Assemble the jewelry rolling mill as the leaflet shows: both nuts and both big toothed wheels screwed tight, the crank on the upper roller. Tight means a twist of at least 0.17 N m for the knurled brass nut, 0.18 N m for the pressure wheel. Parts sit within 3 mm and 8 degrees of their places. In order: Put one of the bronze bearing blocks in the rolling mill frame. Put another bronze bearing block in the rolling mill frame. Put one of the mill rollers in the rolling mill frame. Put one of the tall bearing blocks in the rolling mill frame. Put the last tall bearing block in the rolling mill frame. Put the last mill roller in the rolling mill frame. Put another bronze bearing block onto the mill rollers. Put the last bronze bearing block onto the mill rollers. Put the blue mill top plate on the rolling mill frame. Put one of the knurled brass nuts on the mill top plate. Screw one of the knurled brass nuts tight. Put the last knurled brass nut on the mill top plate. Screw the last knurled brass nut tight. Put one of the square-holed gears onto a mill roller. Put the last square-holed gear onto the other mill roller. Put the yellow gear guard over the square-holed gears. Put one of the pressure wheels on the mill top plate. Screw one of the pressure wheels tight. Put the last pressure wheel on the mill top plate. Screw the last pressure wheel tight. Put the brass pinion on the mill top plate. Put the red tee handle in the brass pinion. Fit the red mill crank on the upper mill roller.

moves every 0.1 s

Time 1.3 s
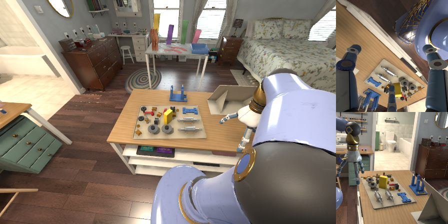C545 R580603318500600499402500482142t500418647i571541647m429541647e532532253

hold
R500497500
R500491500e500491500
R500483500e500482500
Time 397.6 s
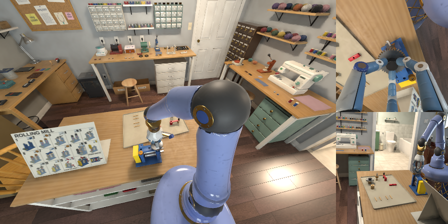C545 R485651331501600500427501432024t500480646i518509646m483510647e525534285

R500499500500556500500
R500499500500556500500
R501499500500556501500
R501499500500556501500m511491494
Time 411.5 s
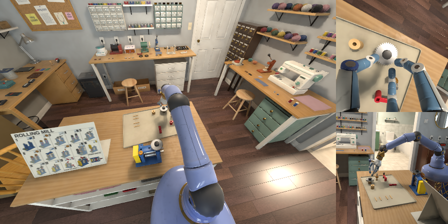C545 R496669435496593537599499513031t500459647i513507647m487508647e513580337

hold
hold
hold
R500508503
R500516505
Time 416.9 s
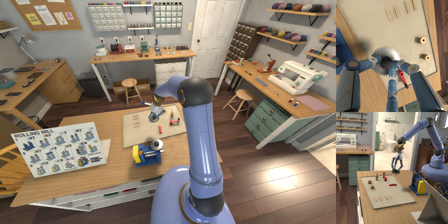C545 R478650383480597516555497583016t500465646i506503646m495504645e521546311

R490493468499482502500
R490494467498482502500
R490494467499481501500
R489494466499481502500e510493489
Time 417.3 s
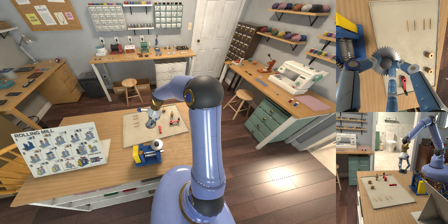C545 R473647369475596509530499595016t500465646i506503646m495504645e525542305

R489494465499482503500
R489494464500482503500
R488495461500482503500
R488496460500483503500
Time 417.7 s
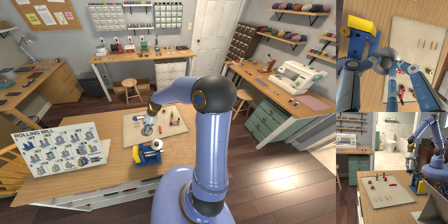C545 R468645353469595502503499600016t500465646i506503646m495504645e528539299

R488497460500484503500
R488498461500487503500
R488500463500490502500
R490504470500494501500i477483480
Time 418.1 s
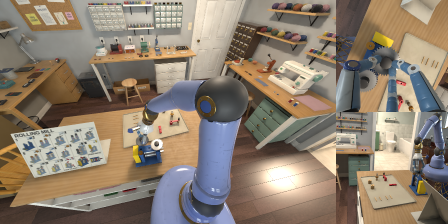C545 R464645338466594497485498599016t500465646i506503646m495504645e528536291

R494507479499497501500
R497505490
R500501497
hold
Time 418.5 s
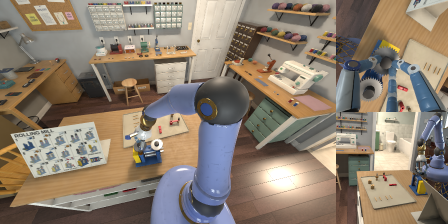C545 R461647330465594495481498598016t500465646i506503646m495504645e528535290

R500499500
hold
hold
hold
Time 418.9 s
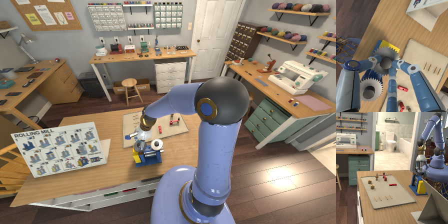C545 R461647330465594495481498598016t500465646i506503646m495504645e528535290

R499501501498501498500
R497503502496501497500
R498503502
R500500500499500499500
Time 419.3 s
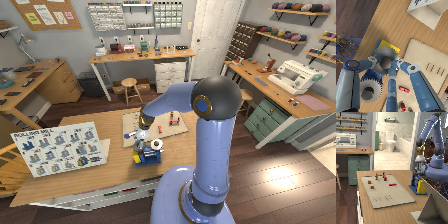C546 R460648331468594492482502598016t500465646i506503646m495504645e527537293

hold
R500499500
hold
hold
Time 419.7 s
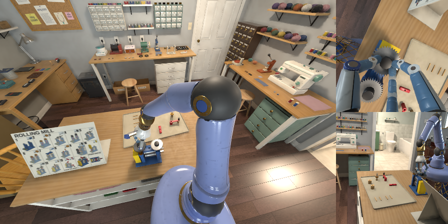C545 R460648331468594492482502598016t500465646i506503646m495504645e526537294

hold
R500502500
R500505500
R500506500
R500505500
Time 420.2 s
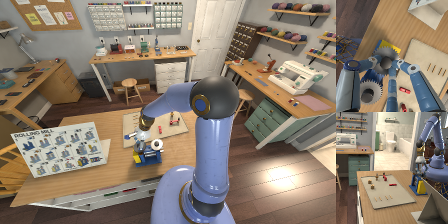C545 R460650331468594492482502598016t500465646i506503646m495504645e526537295

R501503500
R500501500t500525490i477484481
R500501500500501499500
hold
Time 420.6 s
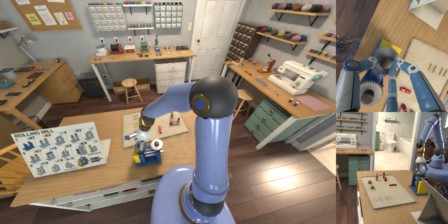C545 R460651331469595492483502598016t500465646i507503646m496504645e526537295

R500501500500500500500
hold
hold
Rt500503499i493495494m506495495
Rt500488500i506503500m492503502
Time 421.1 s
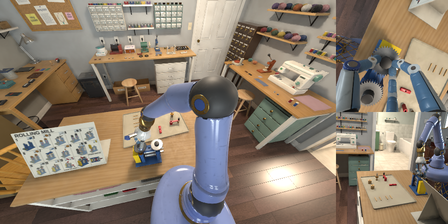C545 R460651331468595492483502598017t500464646i507503646m496504645e526537295

Rt500484499i506504500
Rt500484499
Rt500498500i502502501m491504503
R500501500t500507500i500500501m487505504
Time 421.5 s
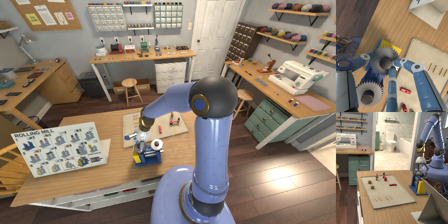C545 R460651331468595492483502598032t500450646i512506646m493505644e526537295

Rt500510501i499499500m485505505
Rm484504506
Rm484504506
Rm484503505
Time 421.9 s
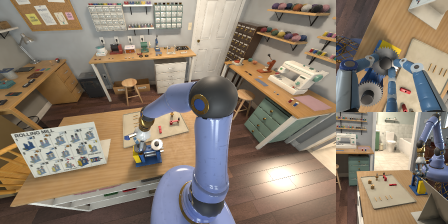C545 R460651331468595492483502598027t500459646i512506646m491505645e526537295

Rt500501500m484504505
hold
Rm487505505
Rm489505505
Rm496503502
R500501501m498503502
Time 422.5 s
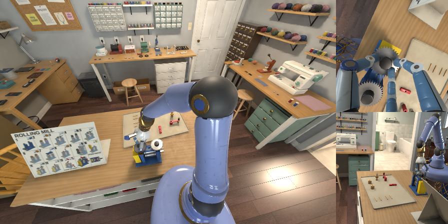C545 R460651331468595492483502598027t500459646i512506646m489505644e526537295

R500499502m499503502
R499497502m501504501
R499495501501499500500m502504501
R499489500502495500500m500501501
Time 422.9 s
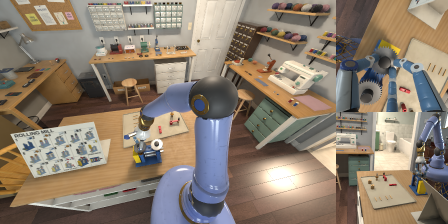C545 R460650331469595493482502598028t500459646i511506646m490508646e526537295

R500484500504490500500m499499501
R500488500507480500500i500501500m498498501
R500495498510470499500t500499500
R500498498511466499500
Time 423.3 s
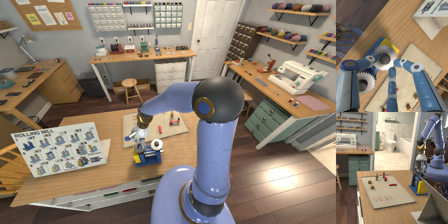C545 R460645331471595493455492589029t500459646i511506646m488507647e527536292

R499499498511466499500
R500499499510466499500
R500499499510465499500
R500499498510465499500
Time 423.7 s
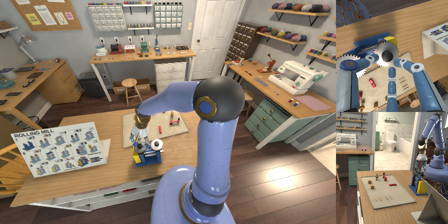C545 R460645330475597495417482552029t500459646i511506646m488507647e527536293

R500499498509465498500e503502507
R500499499509465498500
R500500499508465498500
R500500498508465498500
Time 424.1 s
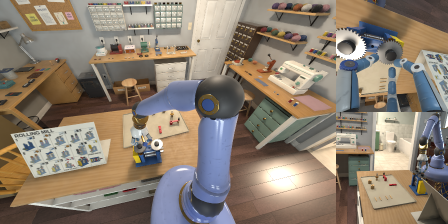C545 R460645330480598496402480500029t500459646i511506646m488507647e528537295

R500499498507465498500
R499499498507464498500
R499500499507465498500
R500500499506465498500
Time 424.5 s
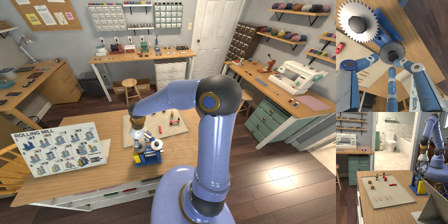C545 R460645329485599497416486448029t500459646i511507646m488507647e529538298

R500499498506465498500
R500500498505464498500
R500500499505464498500
R500500499505464498500
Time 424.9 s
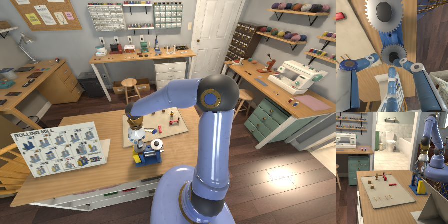C545 R460645329490599498455493411029t500459646i511507646m488507647e531540302

R500500498504465498500
R500500498504465497500
R500500499504464497500
R500500498503464497500
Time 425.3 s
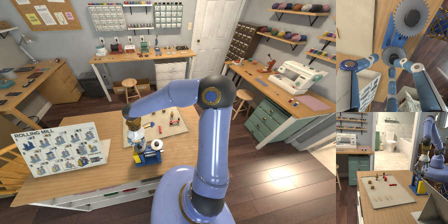C545 R460645328495600499508500400029t500459646i511507646m488507647e532543307

R500500498502464497500
R500501498502464497500e504511517
R500501498501465497500
R500501498501471498500
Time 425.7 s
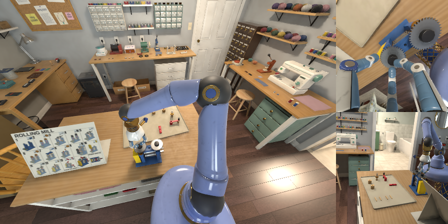C545 R460645327499600500558500418029t500459646i511507646m488507647e533547313

R500502499501478498500
R500501499500488499500
hold
R500500500500500500500
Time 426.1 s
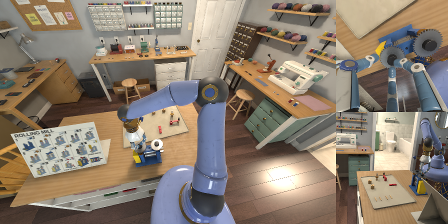C545 R460645327501600500574500432029t500459646i511507646m488507647e533549316

hold
hold
Rt500505501i503502500m497501500
hold
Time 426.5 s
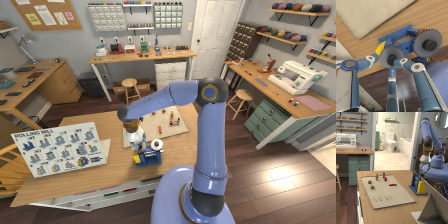C545 R460645327501600500573500432030t500461647i512507646m487507647e533549316

Rt500505501
Rt500507500i503502500m497502500
Rt500507500i503502500
Rt500507500m497502500
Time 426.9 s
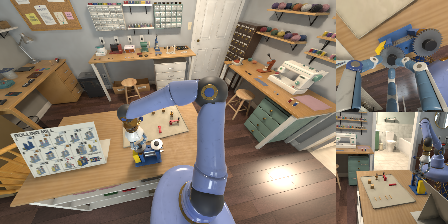C545 R460645327501600500573500432029t500468647i515509646m484509647e533549316

Ri503502500
Ri503502500m497502500
Ri503502500
Rt500500499i504502500m497502499
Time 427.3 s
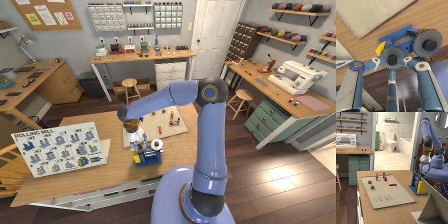C545 R460645327501600500573500432032t500472647i519511646m481511647e533549316

Ri504502500m497502499
Ri504502501m497502500
R501501500i504502500m496502500
R501504500
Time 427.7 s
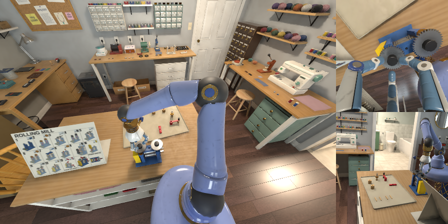C545 R461646327501600500573500432038t500472646i523514647m478513646e533549316

R501508500500499500500m497502500
R501511500
R501511500500499500500
R501506500500499500500
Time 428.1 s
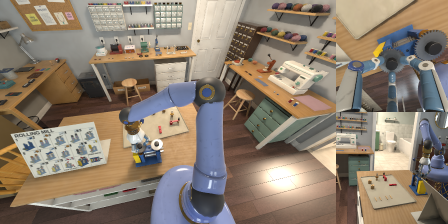C545 R461650327501600500574499433041t500472646i525514646m475514646e532550318

hold
hold
R500500500t500502500i498499500m502499500
Rt500504500i496498500m504498500
hold
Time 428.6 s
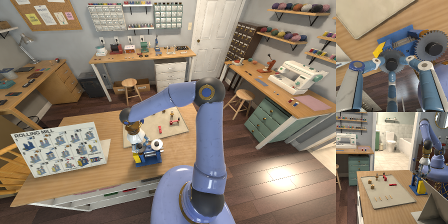C545 R461650327501600500575500433036t500474646i523513646m477513646e532550318

Rt500504500i496498500m504498500
Rt500504500i496498500m504498500
Rt500504500m504498500
Rt500504500i496498500m504497500
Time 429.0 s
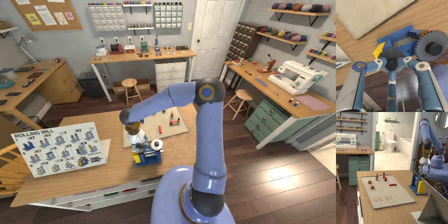C545 R461650327501600500575500433028t500478646i519511646m481512647e532550318

Rt500499500i496498500m499500500
Ri496498500m499500500
Rt500504499i497498499m505497498
Rt500508497i493496496m510494496
Rt500506498i496497497m507496497
Rt500505498i494496497m507496497
Rt500506498i493496496m508495496
Ri492495496m509495496
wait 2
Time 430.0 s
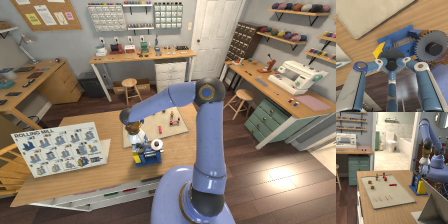C545 R461650327501600500575500433025t500479646i517510646m482511646e532550318

R501500500500523500500
R501500500500546500500
R501499500500555500500
R501499500500555500500t500508497i490497496m510493496
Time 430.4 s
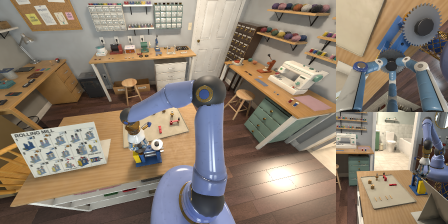C545 R461650327501600500519500402024t500479646i517509646m483512646e529546312

R500500500500555500500t500509496i489496495m511492494
R500500500500555500500t500509496i488496495m512491494
R500499500500555499500t500509496
R500499500500555499500
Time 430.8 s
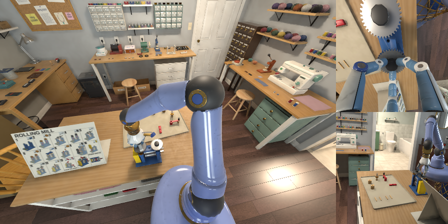C545 R461650327501600500441501419024t500480646i517509646m483512646e524542304

R500499500500555500500m511490494
R500499500501555500500
R500499500500555500500
R500499500500555500500
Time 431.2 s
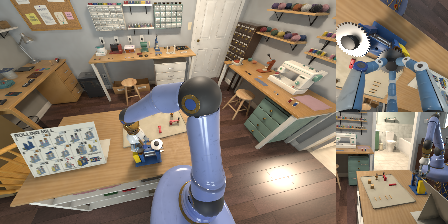C545 R461650327501600500401501490024t500480646i517509646m483512646e520540298

R500499501500555500500
R500499501500555500500
R500499501500556500500i487497494
R500499501500555500500
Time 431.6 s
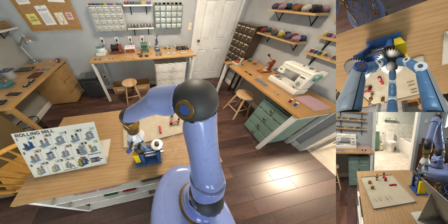C545 R461650327501600500425501567024t500480646i517509646m483511646e517539295

R500499501501555500500
R501499501501555500500
R501499501500555500500
R501499501500555500500
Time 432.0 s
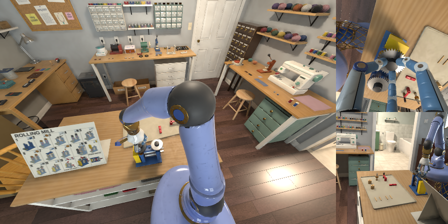C545 R461650327501600500488500599024t500479646i517509646m483511646e514538291

R501499501500555500500
R501499501500555500500e498499497
R501499501500555500500
R501499500501555500500i488498495
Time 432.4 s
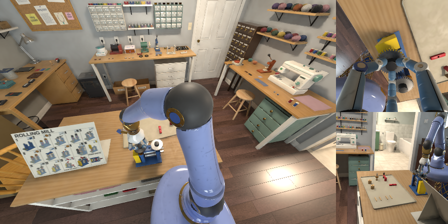C545 R461651327501600500572499569024t500479646i516509646m482510646e512538290

R501499500501555500500
R501499500500552500500
R501499500500533500500
hold
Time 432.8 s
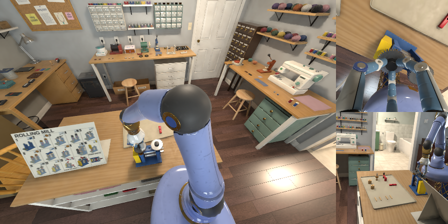C545 R461651327501600500599499516024t500479646i516510646m482510646e511538287

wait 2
R501499500500500500500t500505498i495499498m506496497
Rt500499500i500499500m501500500
Ri501500500m499500500
Rt500499500i501501500m499501500
R500500500t500499500i502502500m498501500
Rt500498500i502502500m498502500
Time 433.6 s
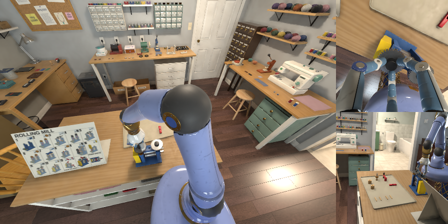C545 R461651327501600500599499516029t500477647i518511646m480511647e511538287

Rt500496500i503502500m497502500
Rt500497500i503502500
Ri503502500
hold
R500500500500487500500i502501501
